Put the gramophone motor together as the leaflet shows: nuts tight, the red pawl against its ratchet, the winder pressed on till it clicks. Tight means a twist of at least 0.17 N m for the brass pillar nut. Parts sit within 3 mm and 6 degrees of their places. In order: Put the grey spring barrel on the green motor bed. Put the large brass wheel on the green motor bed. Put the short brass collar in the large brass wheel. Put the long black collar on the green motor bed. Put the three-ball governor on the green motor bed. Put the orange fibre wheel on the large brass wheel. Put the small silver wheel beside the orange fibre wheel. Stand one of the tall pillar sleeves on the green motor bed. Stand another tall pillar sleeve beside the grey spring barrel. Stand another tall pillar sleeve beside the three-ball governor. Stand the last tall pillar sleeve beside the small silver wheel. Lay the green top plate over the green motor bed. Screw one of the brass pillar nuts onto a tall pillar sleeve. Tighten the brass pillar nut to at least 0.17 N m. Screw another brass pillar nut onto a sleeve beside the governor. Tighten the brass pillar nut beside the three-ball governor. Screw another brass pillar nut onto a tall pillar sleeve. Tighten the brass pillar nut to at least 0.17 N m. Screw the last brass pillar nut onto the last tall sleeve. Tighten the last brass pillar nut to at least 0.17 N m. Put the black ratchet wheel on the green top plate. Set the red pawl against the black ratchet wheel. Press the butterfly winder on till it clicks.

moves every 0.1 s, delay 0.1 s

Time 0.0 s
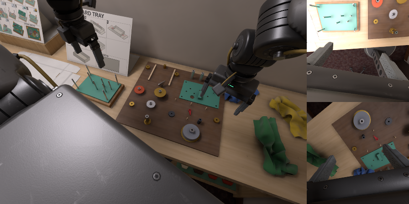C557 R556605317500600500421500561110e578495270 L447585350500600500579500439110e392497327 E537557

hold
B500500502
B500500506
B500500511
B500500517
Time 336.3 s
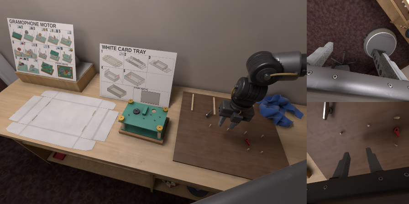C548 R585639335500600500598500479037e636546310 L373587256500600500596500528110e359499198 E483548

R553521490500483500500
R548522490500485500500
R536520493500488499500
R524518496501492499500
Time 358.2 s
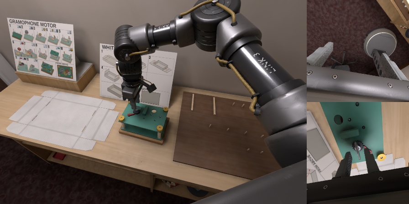C548 R482622356499600500470500405030e539530342 L373587256500600500596500528110e360499198 E483548

R521467473e524466495
R519476476
R514485484
R509490490
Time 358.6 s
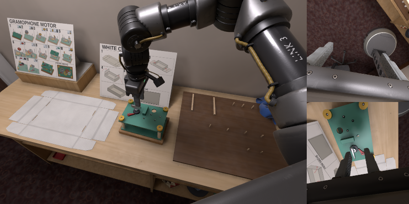C548 R489609347499600501470500405030e547519341 L373587256500600500596500528110e359499198 E483548

R504495494
R501498497
hold
hold
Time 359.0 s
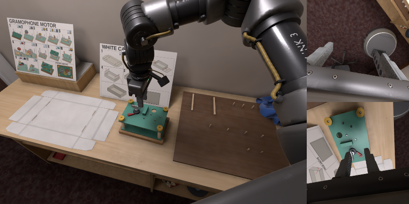C548 R490607345499600500470500405030e549518341 L373587256500600500596500528110e360499198 E483548

R501500500
hold
hold
hold
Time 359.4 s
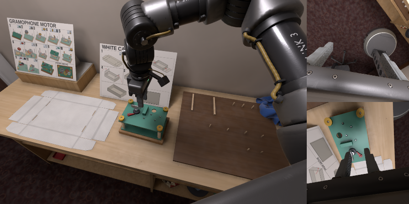C548 R491607345499600500470500405030e549518341 L373587256500600500596500528110e359499198 E483548

hold
hold
hold
hold
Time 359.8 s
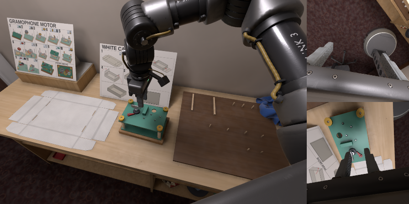C548 R491607345499600500470500405030e549518341 L373587256500600500596500528110e359499198 E483548

done
